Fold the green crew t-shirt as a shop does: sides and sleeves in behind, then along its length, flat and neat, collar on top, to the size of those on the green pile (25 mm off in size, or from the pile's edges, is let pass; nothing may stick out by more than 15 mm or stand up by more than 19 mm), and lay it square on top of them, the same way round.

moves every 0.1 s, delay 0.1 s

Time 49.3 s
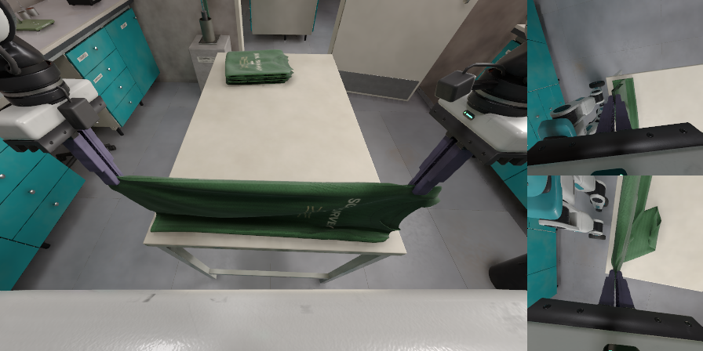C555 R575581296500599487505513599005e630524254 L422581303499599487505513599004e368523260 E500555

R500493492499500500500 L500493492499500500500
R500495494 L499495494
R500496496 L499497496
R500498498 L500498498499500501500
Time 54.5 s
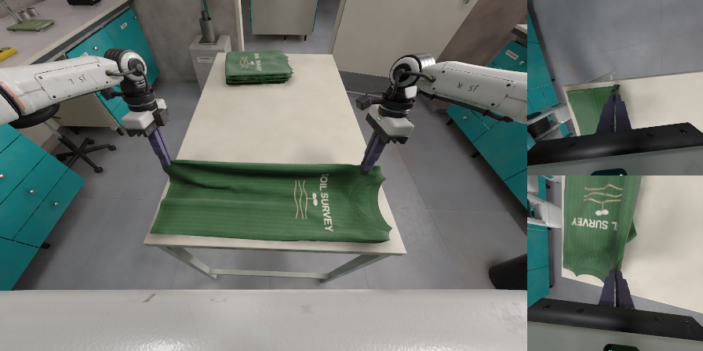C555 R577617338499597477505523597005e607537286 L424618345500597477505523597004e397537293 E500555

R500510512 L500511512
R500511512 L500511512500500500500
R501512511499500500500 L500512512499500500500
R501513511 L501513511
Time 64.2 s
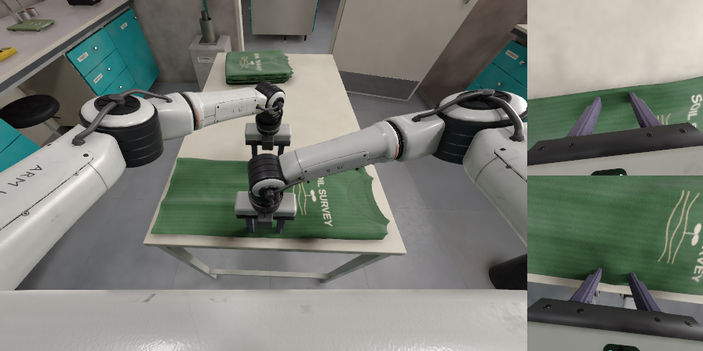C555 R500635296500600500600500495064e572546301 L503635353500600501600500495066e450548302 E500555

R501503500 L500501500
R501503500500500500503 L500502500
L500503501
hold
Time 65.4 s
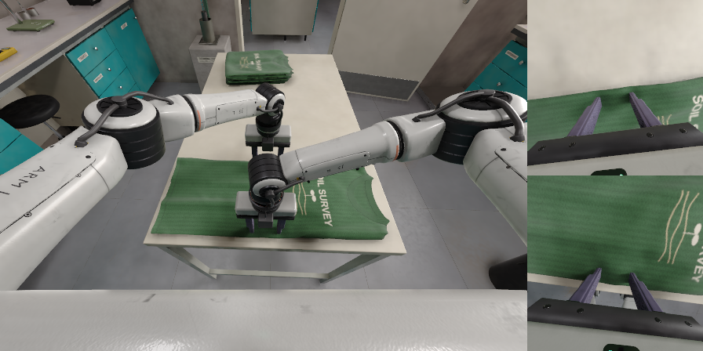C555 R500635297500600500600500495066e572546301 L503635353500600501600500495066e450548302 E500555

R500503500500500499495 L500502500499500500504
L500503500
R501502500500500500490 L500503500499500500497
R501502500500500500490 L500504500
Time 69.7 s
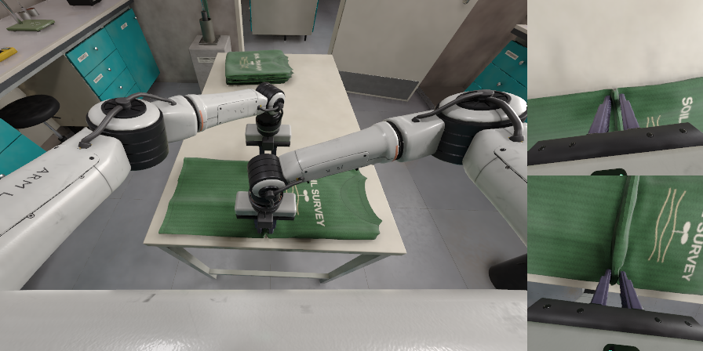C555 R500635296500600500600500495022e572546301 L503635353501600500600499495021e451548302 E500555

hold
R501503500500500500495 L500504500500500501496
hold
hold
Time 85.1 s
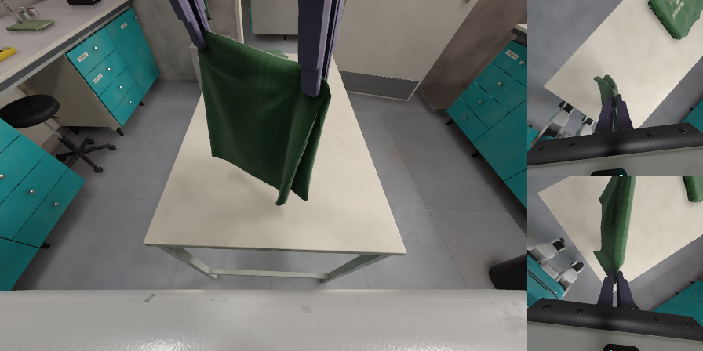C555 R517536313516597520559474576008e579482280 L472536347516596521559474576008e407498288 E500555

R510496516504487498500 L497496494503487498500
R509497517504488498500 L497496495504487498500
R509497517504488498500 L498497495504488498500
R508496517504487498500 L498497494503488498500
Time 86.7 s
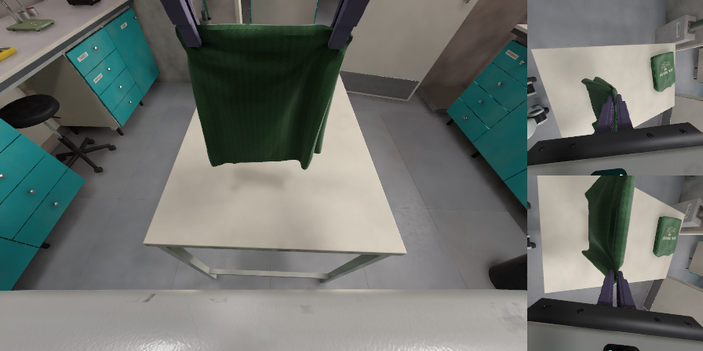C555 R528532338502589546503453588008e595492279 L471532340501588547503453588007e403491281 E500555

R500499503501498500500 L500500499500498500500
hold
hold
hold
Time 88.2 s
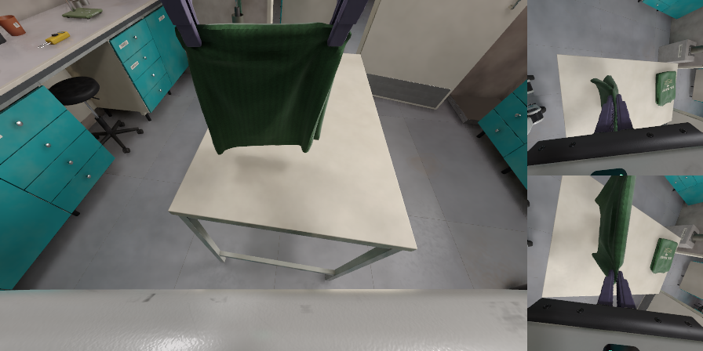C555 R528531339501588547501453588008e595492280 L471532339501588547501453588007e403491281 E500555

B461498545
R501501501 B476499529
B491500512
R503502504 L502502504 B501500505
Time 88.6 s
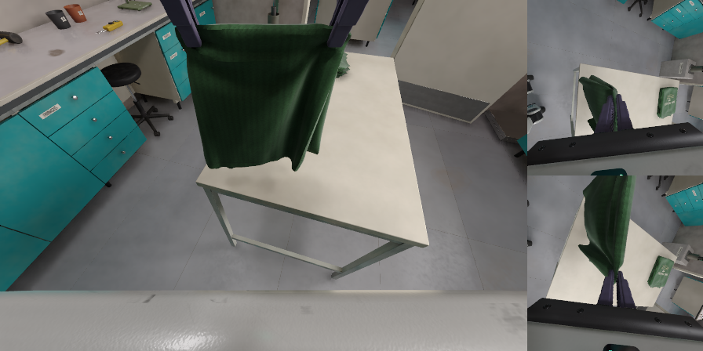C555 R528531339501588548501452588008e595492280 L471531339501588548501452588007e403491282 E500555

B503500509
R500500500 B502500518
L498499498 B502500527
R498499499 B502500535
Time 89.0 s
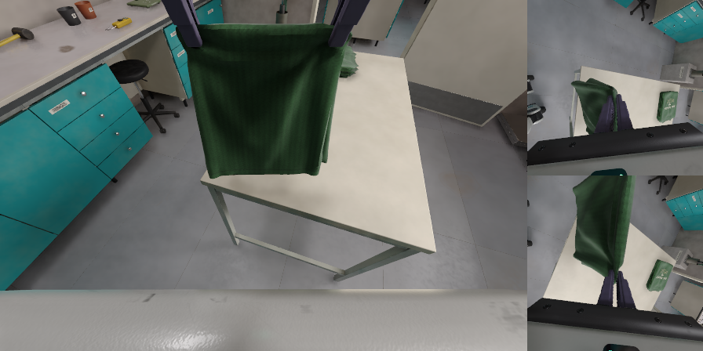C555 R528531339500588547501453588008e596492278 L471532339501588547501453588007e404491282 E500555

B502500542
B502501548
B503501553
B504500559
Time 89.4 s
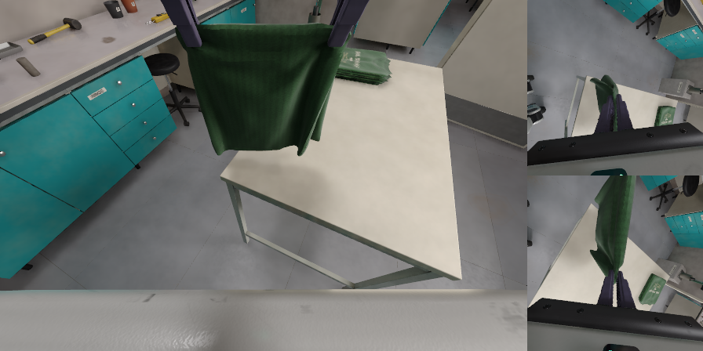C555 R528531339500588547501453588008e595492280 L471532339501588547501453588007e403491281 E500555

R499500500 L499500500 B504500564
B504500569
B505500572
L499500499500499500500 B505500576
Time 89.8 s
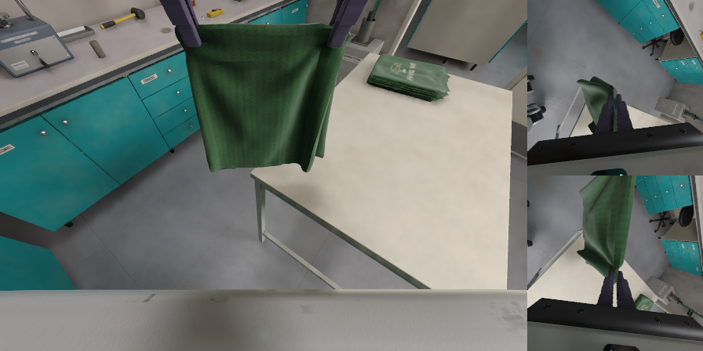C555 R528531339500588547501453588008e595492280 L471532339501588547501453588007e403491281 E500555

L500500500 B505501578
B506501580
B506500580
B505500581
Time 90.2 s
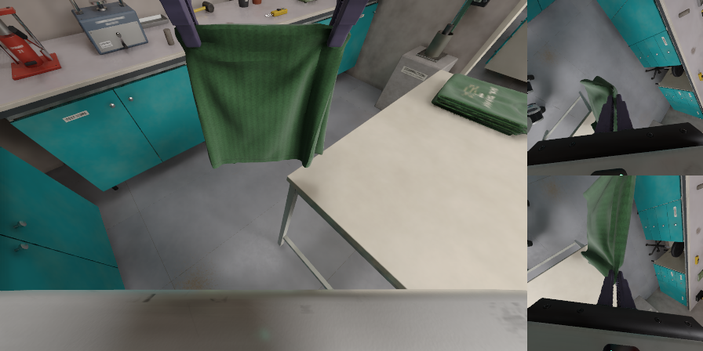C555 R528531339501588547501453588008e595492280 L471532339501588547500453588007e403491281 E500555

B505500580
B505501579
B505501577
B505500575
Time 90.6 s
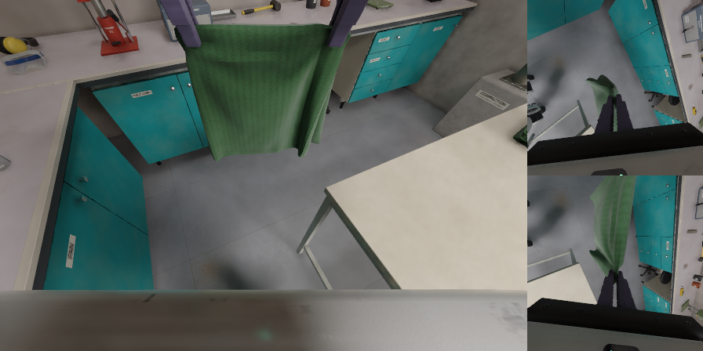C555 R528532339500588547501453588008e595492280 L471532339501588547500453588007e403491281 E500555

B505500571
B504500567
B504500562
B504500557
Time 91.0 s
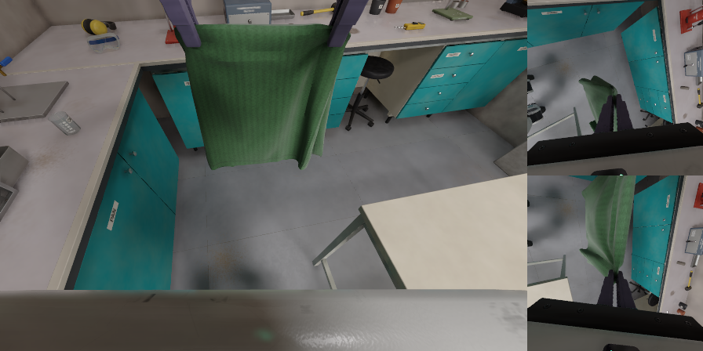C555 R528531339501588547501453588008e595492280 L471532339501588547500453588007e403491281 E500555

B504500551
B503500545
L501500500 B502501539
R501499500 B502501532
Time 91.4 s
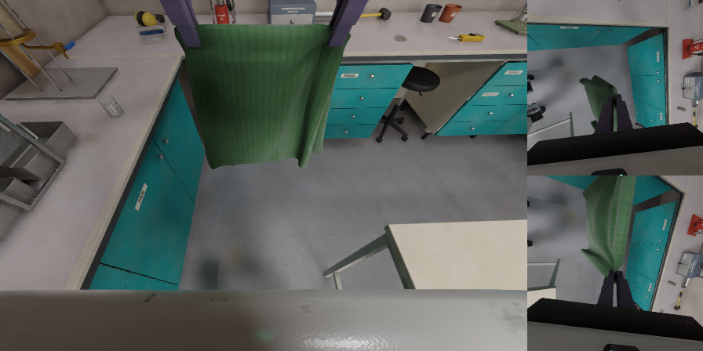C555 R528532339500588547501453588008e595492280 L471532339501588547500453588007e403491281 E500555

B502500524
R502500500 B501499516
L502499500 B500500509
B502500503
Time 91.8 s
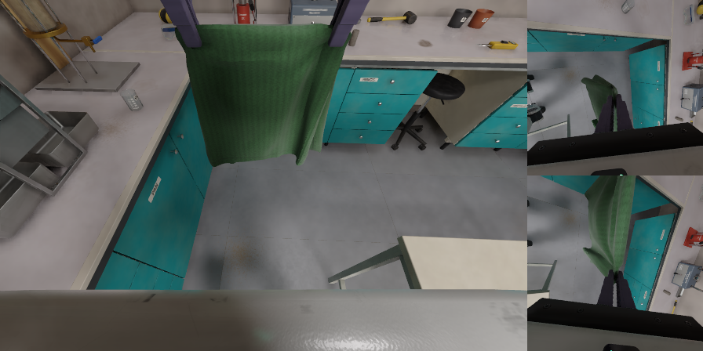C555 R528531339500588547501453588008e595492279 L471532339500588547500453588007e403491281 E500555

B508500500
L500501501500500500500 B518500500
B528500500
B537500501
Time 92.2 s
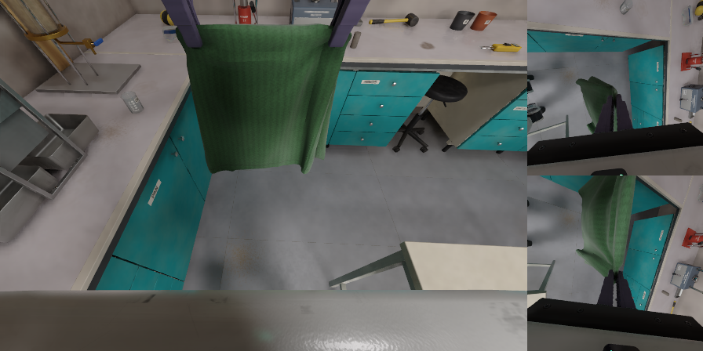C555 R528531339500588548501452588008e595492280 L472532339501588548501452588007e403491282 E500555

B545500501
B552500501
B558500500
B562500501
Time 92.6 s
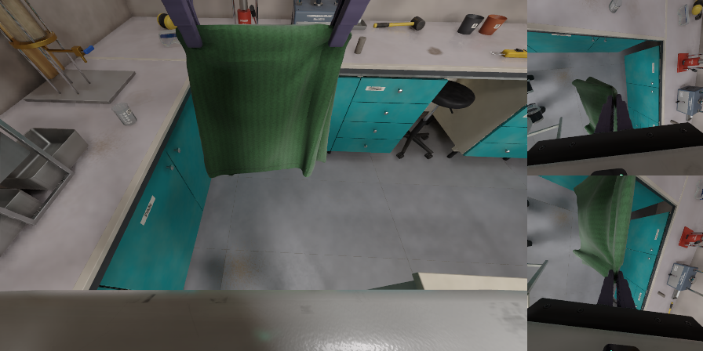C555 R528531339500588548501452588008e595492280 L472532339501588547501453588007e403491282 E500555

L500500501 B564500501
B566500501
B566500501
B565500501
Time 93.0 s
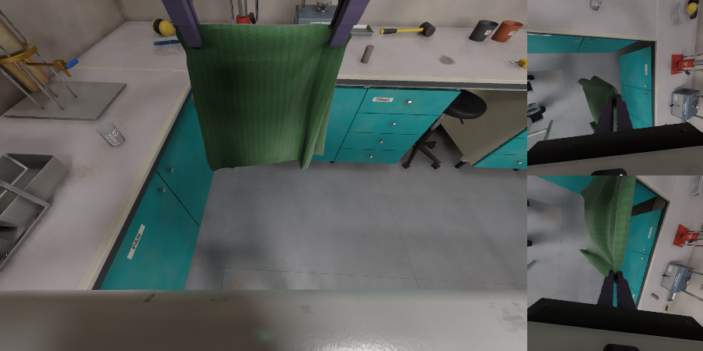C555 R528531339500588547501453588008e595492279 L472532339500588547501453588007e403491281 E500555

B562500500
B557500500
B552500501
B545500501
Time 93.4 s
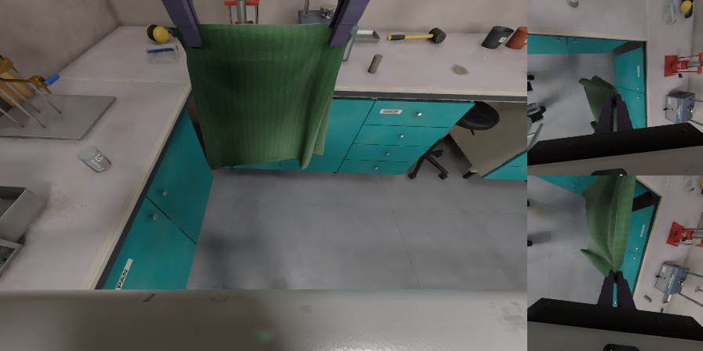C555 R528532339500588547501453588008e595492279 L472532339500588547501453588007e403491281 E500555

B537500500
B528500500
B519500500
B510500500
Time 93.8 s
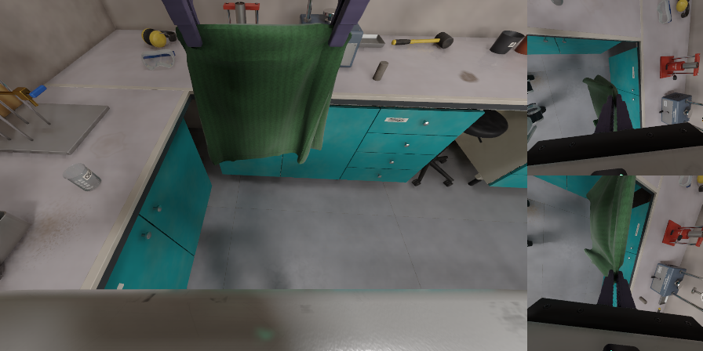C555 R528532339500588547501453588008e595492279 L472532339500588547501453588007e403491281 E500555

B504500498
B504500494
B509500487
B515500480
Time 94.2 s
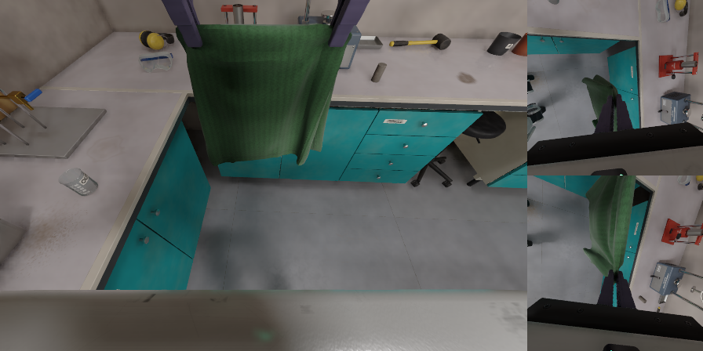C555 R528531339500588548501452588008e595492280 L472531339501588548501452588007e403491282 E500555

R501501502 B520500473
B525499467
L501500500 B529499461
B533499455
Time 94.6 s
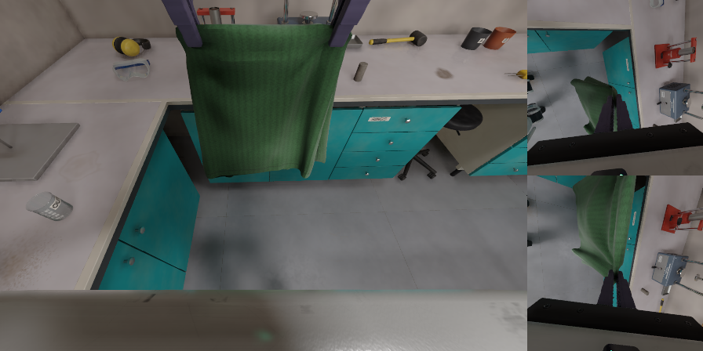C555 R528531339500588548501452588008e595492280 L472532339501588547500453588007e403491282 E500555

R501500500 B536498450
R501500500 B540498445
R502500500500501500500 L501499500500501500500 B544498440
L501500501 B547497435
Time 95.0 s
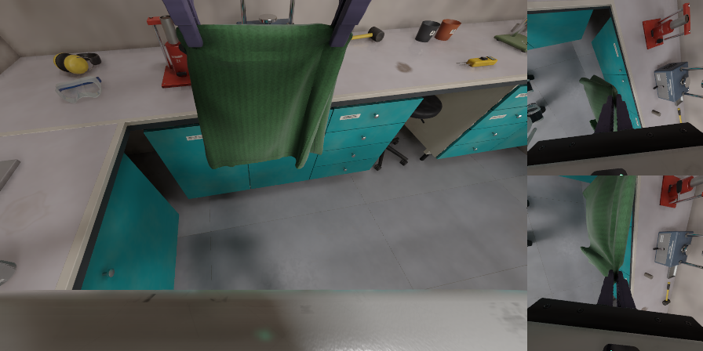C555 R529531339501588548501452588008e596492279 L472531339501588547501453588007e403491282 E500555

B549497431
B551496428
B554496425
B556496423
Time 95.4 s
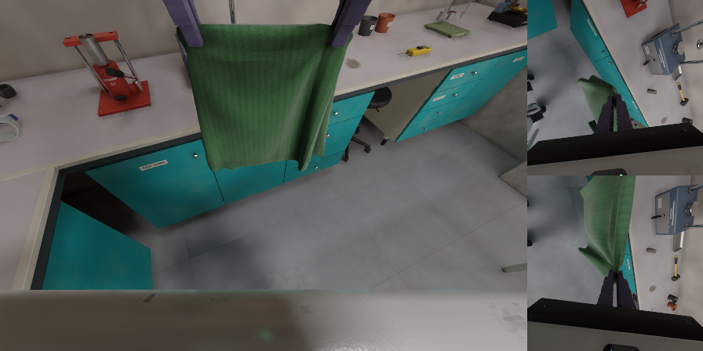C555 R529531339501588548502452588008e596492279 L472532340501588547501453588007e403491282 E500555

B557496421
B558496419
B559496418
B560495417
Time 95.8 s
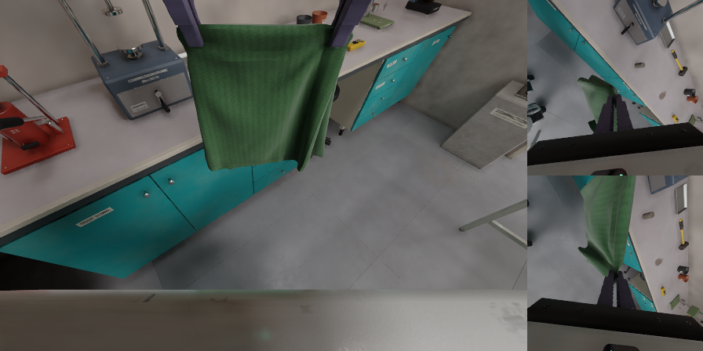C555 R529531339501588548501452588008e596492279 L472532340501588547501453588007e403491282 E500555

B559495418
B558496419
L501499499 B558496420
B557496422
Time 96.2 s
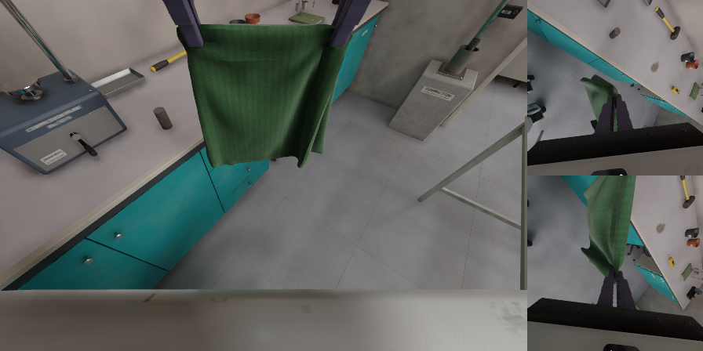C555 R529531339501588548501452588008e596492279 L472532340501588547501453588007e404491282 E500555

B555496424
B552496427
B550497430
B547497434
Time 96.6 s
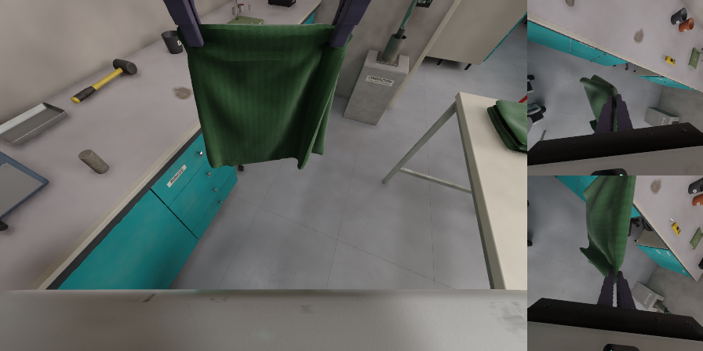C555 R529531339501588547501453588008e596492279 L472532340501588547501453588007e403491282 E500555

B545497438
B541498443
L500499499 B537499448
B534499453
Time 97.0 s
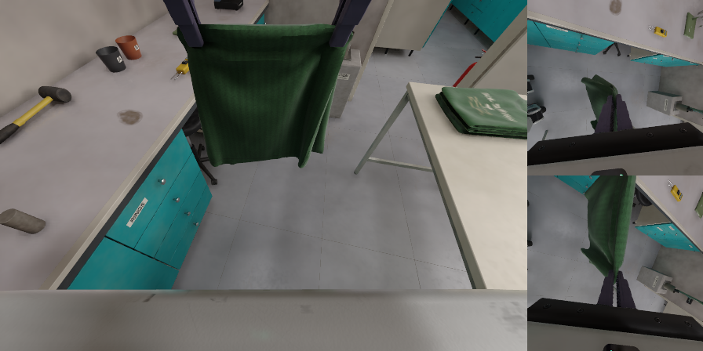C555 R529532339501588547501453588008e595492279 L472532339501588547501453588007e403491281 E500555

R499499499 B530499459
B525499465
B520499472
L499499498 B516499478
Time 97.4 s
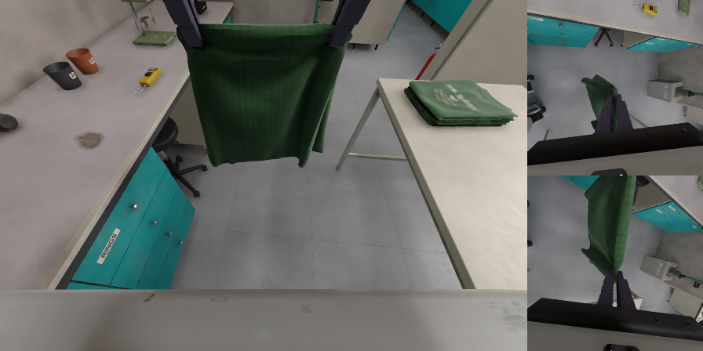C555 R529531339501588547501453588008e595492279 L472532339501588547501453588007e403491281 E500555

B512500484
R499500500 B507500491
Re499497498
L499499499 B504500500
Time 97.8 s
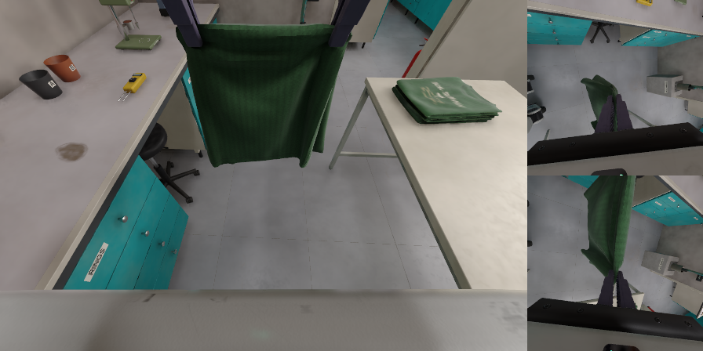C555 R528532339501588547501453588008e595492279 L472532339501588547501453588007e403491281 E500555

B510500500
B518500500
B525500500
L500501501 B531500500
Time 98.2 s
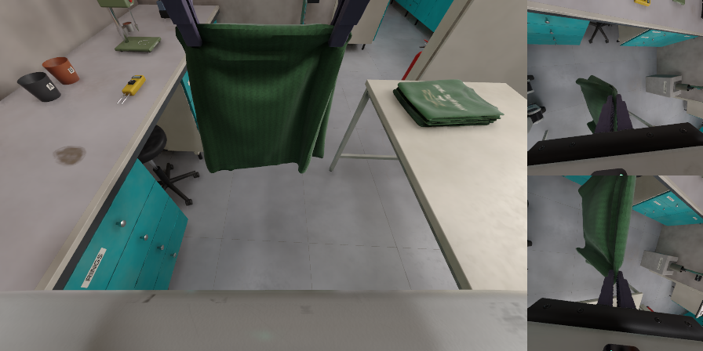C555 R528531339501588548501452588008e595491279 L471531339501588547501453588007e403491281 E500555

B537500500
B542500500
B547500500
B552500501
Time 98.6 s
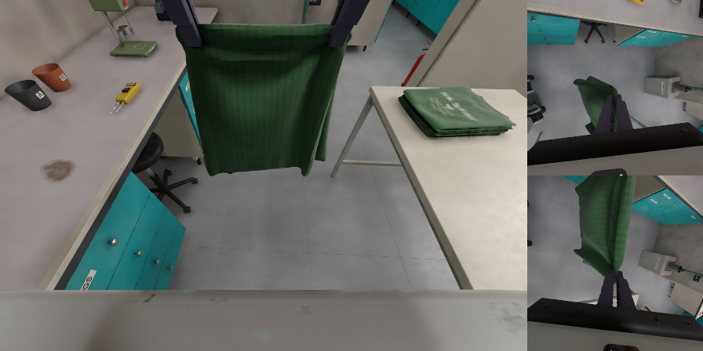C555 R528531339501588548501452588008e595491279 L471531339501588547501453588007e403491281 E500555

B556500501
B559500501
B563501500
B566500500
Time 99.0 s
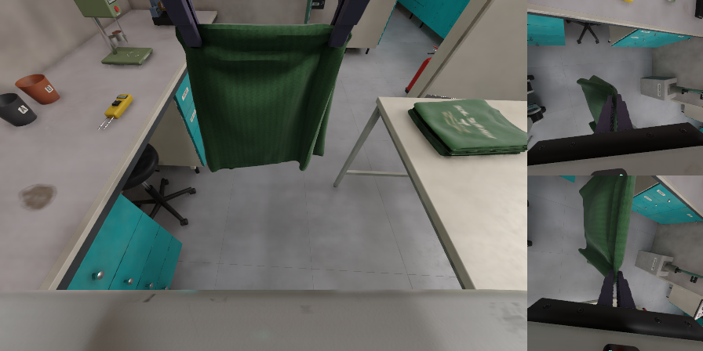C555 R528531339501588548501452588008e595491279 L471531339501588547501453588007e403491282 E500555

B568500501
B569500501
B570500501
B571500501
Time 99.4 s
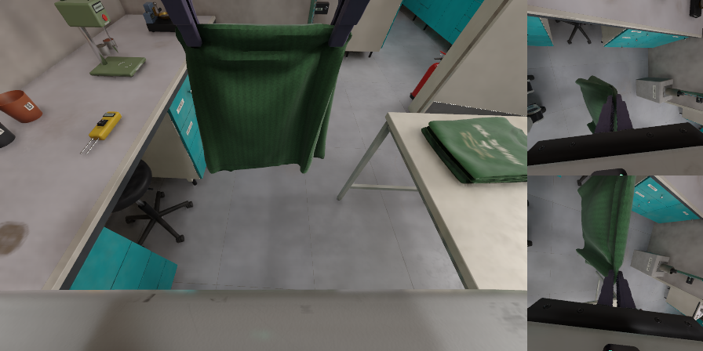C555 R528531339501588547501453588008e595491279 L471531339501588547501453588007e403491281 E500555

B571500500
B569500500
B567500501
B565500501
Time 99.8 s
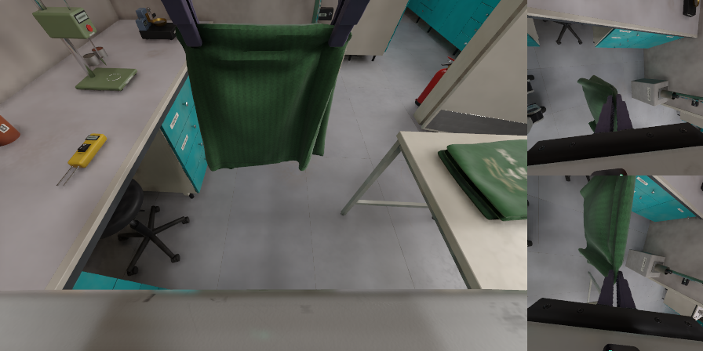C555 R528531339501588547501453588008e595491279 L471532339501588547501453588007e403491281 E500555

B563500501
B559500500
B555500500
B551500501
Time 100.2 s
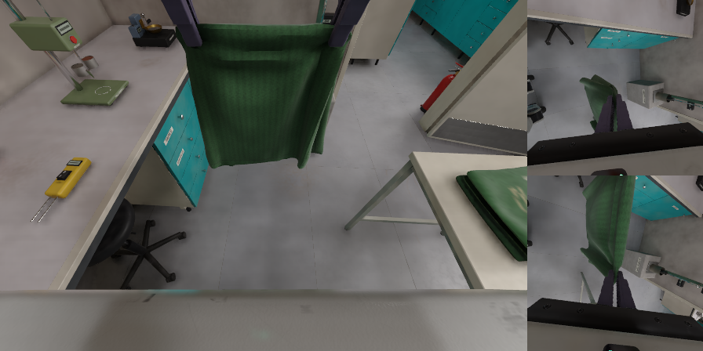C555 R528532339501588547501453588008e595491279 L471532339501588547501453588007e403491281 E500555

B546500501
B541500500
B535500500
B529500500
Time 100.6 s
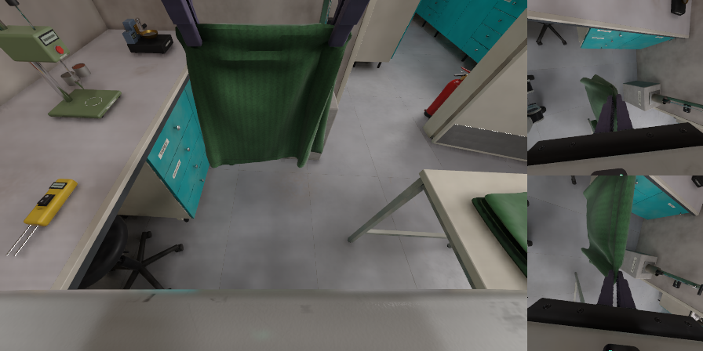C555 R528532339501588547501453588008e595491277 L471532339501588547501453588007e403491279 E500555

B522500500
B516500500
B510500500
hold
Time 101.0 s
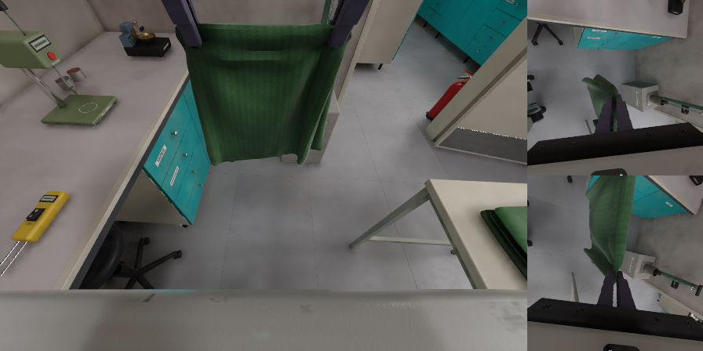C555 R528531339501588547501453588008e595491279 L471532339501588547501453588007e403491281 E500555

B501500496
B503500490
B506500483
B508500476
